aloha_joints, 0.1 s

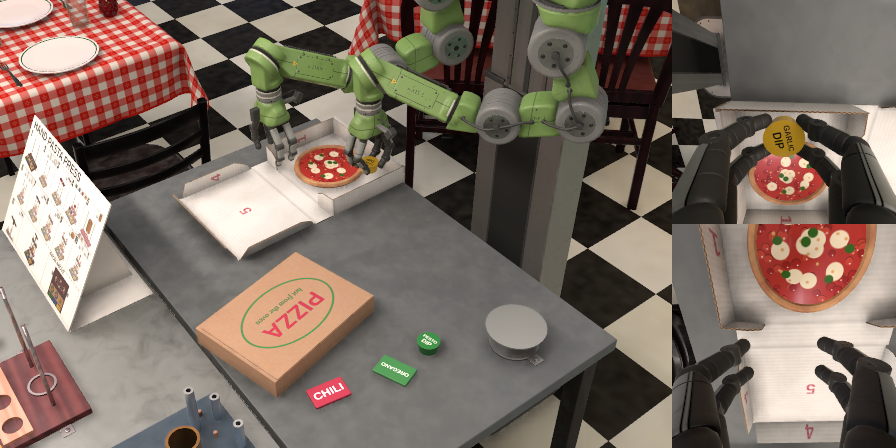R joints 16 -19 81 51 117 151 11, 471 -308 95, 0 0 -100, -1 100 0, 75, tips 18 -45 147, 18 45 147, -18 45 147, -18 -45 147. L joints -54 -24 89 45 56 -143 -70, 319 -123 91, 1 0 -100, 100 1 1, 26, tips 19 21 146, 18 -21 146, -18 -20 145, -18 20 146. Torso joints 676. Base. Camera 1311 1177 1241, -44 -64 -63, -81 58 -3
[-0.936, -0.419, 1.560, 0.785, 0.969, -2.489, -1.218, 0.20, 0.019, 0.021, 0.146, 0.018, -0.021, 0.146, -0.018, -0.020, 0.145, -0.018, 0.020, 0.146, 0.274, -0.326, 1.421, 0.891, 2.048, 2.636, 0.190, 0.59, 0.018, -0.045, 0.147, 0.018, 0.045, 0.147, -0.018, 0.045, 0.147, -0.018, -0.045, 0.147, 0.676, 0.000, 0.000, 0.000]

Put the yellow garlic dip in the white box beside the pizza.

[-1.002, -0.385, 1.427, 0.816, 0.882, -2.358, -1.248, 0.09, 0.019, 0.017, 0.145, 0.018, -0.016, 0.144, -0.018, -0.016, 0.144, -0.018, 0.016, 0.145, 0.274, -0.325, 1.420, 0.892, 2.048, 2.635, 0.190, 0.59, 0.018, -0.045, 0.147, 0.018, 0.046, 0.147, -0.018, 0.045, 0.147, -0.018, -0.046, 0.147, 0.676, 0.000, 0.000, 0.000]
